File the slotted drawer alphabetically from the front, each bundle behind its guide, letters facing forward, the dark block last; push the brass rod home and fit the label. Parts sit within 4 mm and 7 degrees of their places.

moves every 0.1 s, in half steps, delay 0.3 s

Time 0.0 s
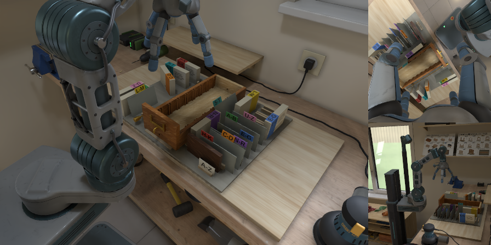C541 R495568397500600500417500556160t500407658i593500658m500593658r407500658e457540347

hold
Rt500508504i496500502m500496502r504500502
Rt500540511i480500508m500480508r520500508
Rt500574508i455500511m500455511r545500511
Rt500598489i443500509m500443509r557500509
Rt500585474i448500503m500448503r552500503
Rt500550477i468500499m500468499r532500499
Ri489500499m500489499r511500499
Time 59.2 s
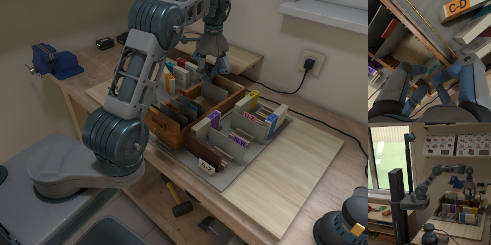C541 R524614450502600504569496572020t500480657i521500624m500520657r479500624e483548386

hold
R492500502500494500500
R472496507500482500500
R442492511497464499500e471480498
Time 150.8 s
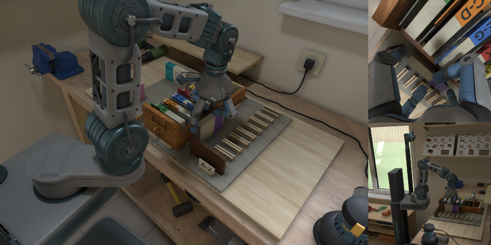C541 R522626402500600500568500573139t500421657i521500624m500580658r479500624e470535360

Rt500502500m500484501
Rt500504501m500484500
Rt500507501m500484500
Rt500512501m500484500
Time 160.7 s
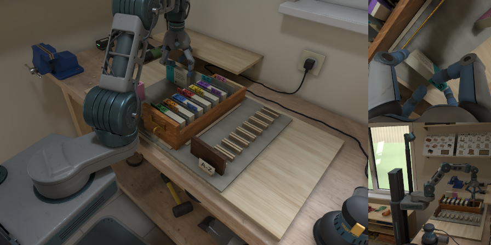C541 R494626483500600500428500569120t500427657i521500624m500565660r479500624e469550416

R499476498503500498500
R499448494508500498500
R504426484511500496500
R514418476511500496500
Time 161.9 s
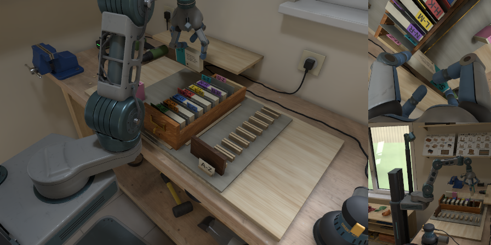C541 R508597465510598515428496569119t500432658i521500624m500570660r479500624e469538390

R560498451491502496500
R544502472487500501500
R524524493486500504500
R508548507487502505500
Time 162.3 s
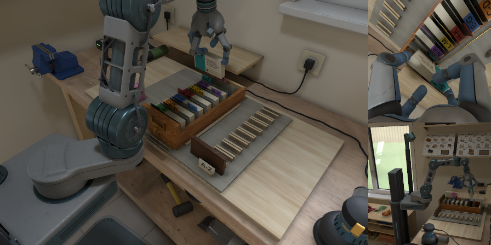C541 R526597450515598513428501570119t500432658i521500624m500570660r479500624e473538385

R503556510488502507500
R505550509488500507500
R504530507
R499510503498500501500
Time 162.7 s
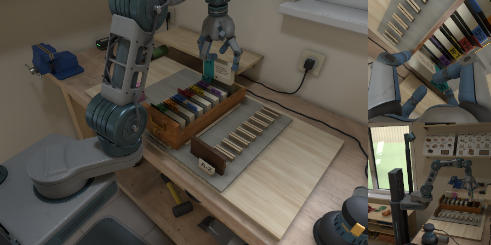C541 R531603448511599504429505570119t500432658i521500624m500570660r479500624e477541393

hold
hold
R502502499
R503506498
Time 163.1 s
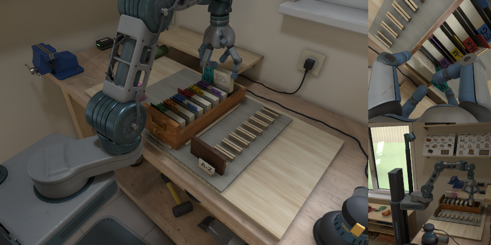C541 R531609449508600500428506569119t500432658i521500624m500570660r479500624e478543396

R502510499
R498512504
R496514505
R497516502
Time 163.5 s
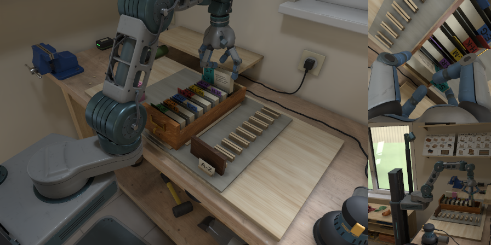C541 R531610449508600500428506569119t500432658i521500624m500570660r479500624e478543396

R502520499499500503500
R506524499501500506500
R507528500501500506500
R506528499501500506500
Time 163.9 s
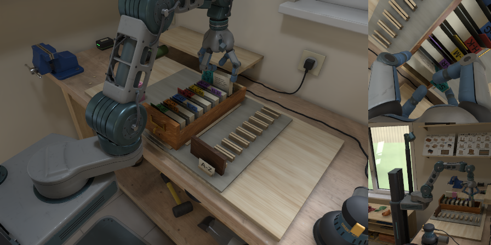C541 R531613449508600499428506569119t500432658i521500624m500570660r479500624e479544396

R503528498501500506500
R503526498501500506500
R503520498501500506500
R502512499
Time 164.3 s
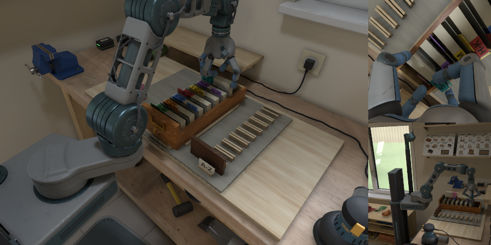C541 R532619449504600500428503569119t500432658i521500624m500570660r479500624e483545396

hold
hold
Rt500496499
Rt500493498
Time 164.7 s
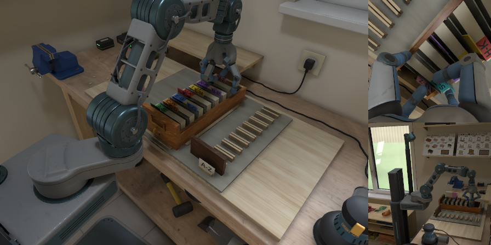C541 R533624449500600500428500569119t500432658i521500624m500570660r479500624e485547396

Rt500485499m500507500
Rm500510499
Rt500493501m500514498
Rt500500501m500513498
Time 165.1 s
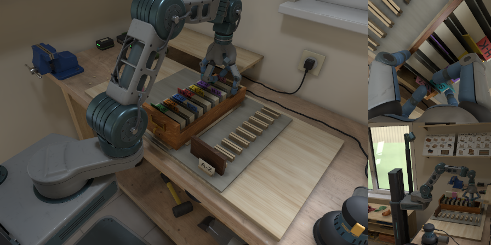C541 R532623449500600500428500569121t500426657i521500624m500566660r479500624e485546396

Rt500503501m500507499
Rm500502499
hold
hold
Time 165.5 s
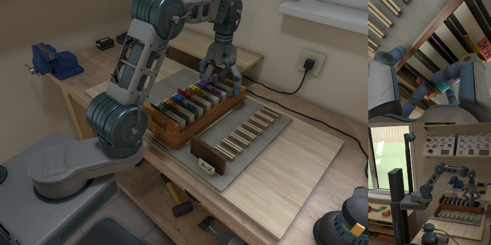C541 R533623449500600500428500569144t500417658i521500624m500581659r479500624e485546395

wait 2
R497480499
R493462500498504501500
R476456498498514501500
R459462496500524500500
